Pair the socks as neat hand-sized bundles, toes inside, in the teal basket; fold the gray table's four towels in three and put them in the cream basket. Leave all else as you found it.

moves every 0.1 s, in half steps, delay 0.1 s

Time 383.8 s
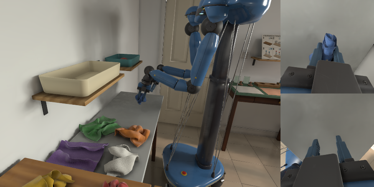C521 R524626595455583466440500580044e626580588 L504622528475597500404475514028e589581494

hold
hold
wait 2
L502488502500500504506
L507476505503502506500
L511460509505502507500
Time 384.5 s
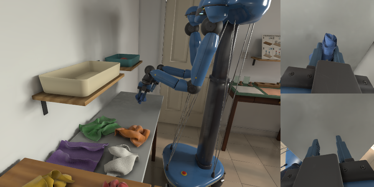C521 R524626595455583466440500580044e626580588 L505618529472596501405472515028e590581493

L514444512505502507505
L516430516505504509500
L517422520505504511500
L515416522506504513500
L513414523506504513506
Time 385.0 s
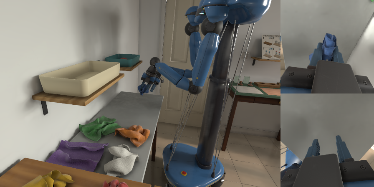C521 R525626595455583466440500580044e626580588 L509600534463593507409463516026e592582493

L511418523508504513500
L507422525508504513500
L503424528508502515500
L499424528508500517500
L497422529510500519500
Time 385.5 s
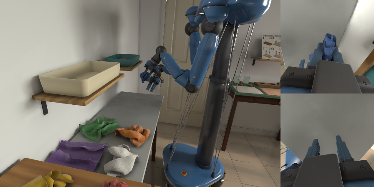C521 R524626595455583466440500580044e626580588 L511578541451586514415449515025e588581497

L496420531511500521500
L494420535511500523500
L492420537511500523500
L490424537511500523500
L491426539513502521500
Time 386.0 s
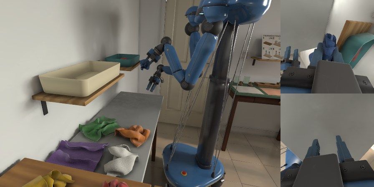C521 R525626595455583466440500580044e626580588 L509554551433571523429430508025e581578506

L491432541512502519500
L491436545510502515500
L488440550511502507500
L485442556512506501500
L479444563510508497500
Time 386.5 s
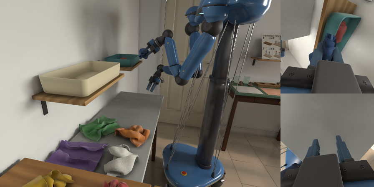C521 R525626595455583466440500580044e626580588 L506538564429563532434425503025e572572518

L474446566510506497500
L470456566512506499500
L468466566512506499500
L465478561507506495500
L461492557503504492500
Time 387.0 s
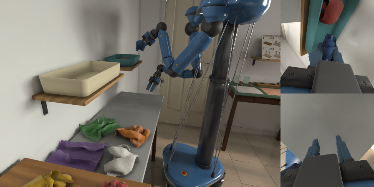C521 R525626595455583466440500580044e626580588 L497528582434563541431427501025e561561531

L450504556497502488500
L441510560490502487500
L437514558486500486500
L436516556484500484500
L442518549486500482500
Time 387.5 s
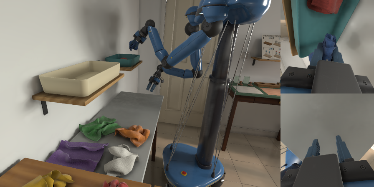C521 R524626595455583466440500580044e626580588 L481530598444575534422438508025e551546540

L450520540486500482500
L465522526486500482500
L480528517486500482500
L491542507485502478500
L498554502485502476500
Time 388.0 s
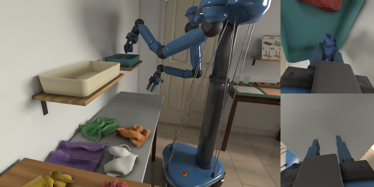C521 R525626595455583466440500580044e626580588 L473538605460589523412456516025e543532546

L502558500485500478500
L502558500487500479500
L502546500490500483500
L502532500495500489500
L502524500497500490500
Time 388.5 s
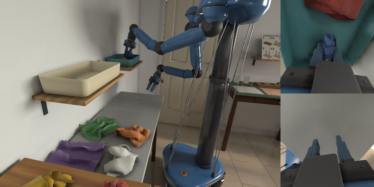C521 R524626595455583466440500580044e626580588 L473553606477596512405474520025e540526547

L502522498495500493500
L500518498495500495500
L500516500497500494500
L500514500499500494500
L500512500500500496500
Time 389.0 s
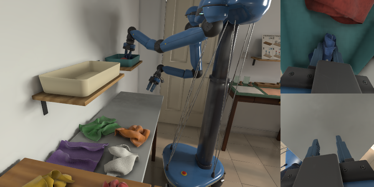C521 R525626595455583466440500580044e626580588 L473557606482598510404480521025e539523547

L502508500498500496500
L502506500
hold
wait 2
L500502500500500500510
L500502500500500500508
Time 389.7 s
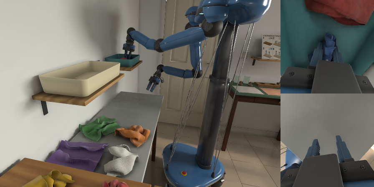C521 R525626595455583466440500580044e626580588 L473558606483598509404481521025e539522547

hold
L500500502
L498498502500500500506
L496498500
L496500500500500500517
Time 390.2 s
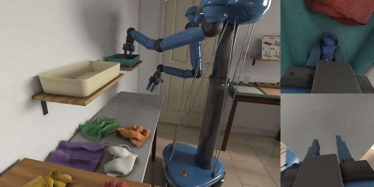C521 R525626595455583466440500580044e626580588 L473558606483598509404481521033e539521547

L496500500
L496498500500500500519
L494498501
L496498500500500500509
L498498500
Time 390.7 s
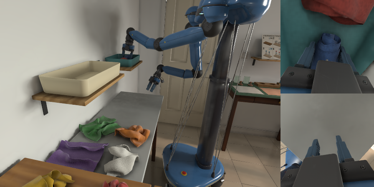C521 R524626595455583466440500580044e626580588 L472558606483598509404482521068e538520547

L498494500
L500490500500500502503
L502484500502500502500
L502476500502500504500
L500466500503500506500
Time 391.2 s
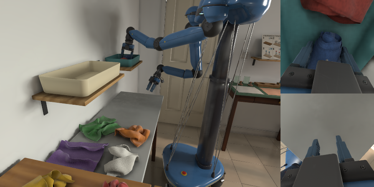C521 R524626595455583466440500580044e626580588 L471555606481598510404480521071e538520547

L502460500503500508500
L504458500505500509500
L504458500505500509503
L506462497505500507500
L508464497505500509500
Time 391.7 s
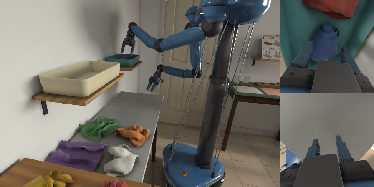C521 R525626595455583466440500580044e626580588 L472544606474596514406472520071e539523547

L509466495505500511500
L515466490508500513500
L520468485510500515500
L522470485510500515500
L521474487507498511500
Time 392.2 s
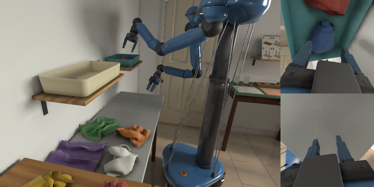C521 R525626595455583466440500580044e626580588 L477534603461590522411458517074e543532546

L515482492505498509500
L507490495
hold
L500500500500500500500
L500500500
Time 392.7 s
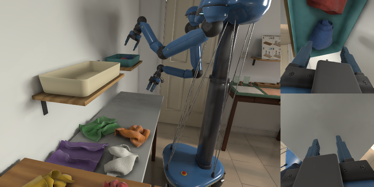C521 R524626595455583466440500580044e626580588 L479532602457587524413453515074e545535545

hold
L505498495502500504500
L513498490505500507500
L526498481508500513497
L539498469510500517500
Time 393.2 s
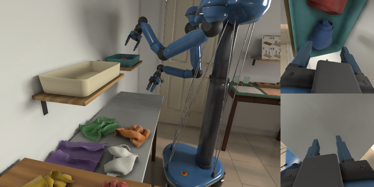C521 R524626596455583466440500580044e626580588 L482531600452584527416448513074e548540544

L549498458512500519500
L557498453513500521500
L554498449513500523500
L548498450515500522500
L539502453508502519500
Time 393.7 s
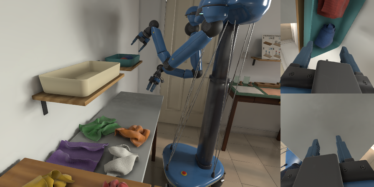C521 R525626595455583466440500580044e626580588 L495531588438570536427432506071e561559533

R500498498 L529508456498508514500
R502498498502500498503 L521516457489516509496
R503496496503500496500 L517526454483520506500
R503494492503500496500 L514536452478520505494
R505492489503500496500 L514544452478520505500
